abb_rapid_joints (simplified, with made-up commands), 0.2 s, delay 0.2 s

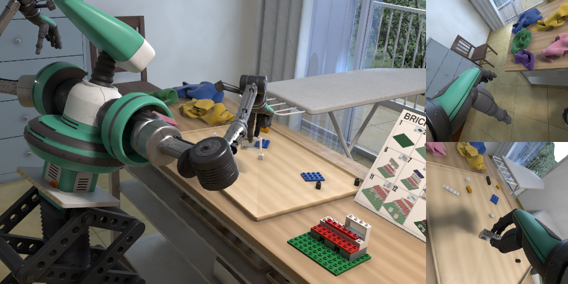R joints 94 100 -53 129 104 -69 6, 442 -308 142, 0 1 -100, 89 45 1, 11, tips 15 32 125, 23 57 126, 6 59 125, -10 43 56, -22 42 51. L joints 115 132 -32 123 111 -110 21, 196 471 289, -2 0 -100, -90 -43 2, 96, tips 15 12 123, 21 -106 124, 4 -106 125, -13 -107 122, -28 -104 102. Torso joints 113. Base. Camera -658 -1230 719, 66 65 -39, 72 -70 5
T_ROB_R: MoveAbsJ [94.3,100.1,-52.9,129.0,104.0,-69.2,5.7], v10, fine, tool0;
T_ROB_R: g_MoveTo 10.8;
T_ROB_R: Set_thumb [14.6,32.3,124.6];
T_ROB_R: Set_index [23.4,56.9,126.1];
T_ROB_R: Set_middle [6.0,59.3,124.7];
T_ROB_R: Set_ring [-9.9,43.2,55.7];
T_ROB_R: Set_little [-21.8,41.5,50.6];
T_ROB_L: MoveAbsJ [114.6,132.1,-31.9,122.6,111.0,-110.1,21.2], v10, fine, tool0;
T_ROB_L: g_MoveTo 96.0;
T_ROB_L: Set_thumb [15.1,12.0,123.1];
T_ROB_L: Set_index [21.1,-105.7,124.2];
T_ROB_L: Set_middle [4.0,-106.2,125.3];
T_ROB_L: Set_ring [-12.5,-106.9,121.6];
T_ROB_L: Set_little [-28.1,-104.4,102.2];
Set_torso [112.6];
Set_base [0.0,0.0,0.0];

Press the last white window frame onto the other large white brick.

T_ROB_R: MoveAbsJ [97.0,113.3,-57.4,122.9,108.5,-68.5,-2.5], v300, fine, tool0;
T_ROB_R: g_MoveTo 0.0;
T_ROB_R: Set_thumb [17.4,47.9,120.1];
T_ROB_R: Set_index [21.5,46.5,122.5];
T_ROB_R: Set_middle [6.2,54.4,122.0];
T_ROB_R: Set_ring [-10.1,43.5,55.6];
T_ROB_R: Set_little [-21.4,41.5,50.6];
T_ROB_L: MoveAbsJ [114.7,132.2,-32.0,122.7,111.0,-110.0,21.2], v10, fine, tool0;
Set_base [0.0,0.1,0.0];
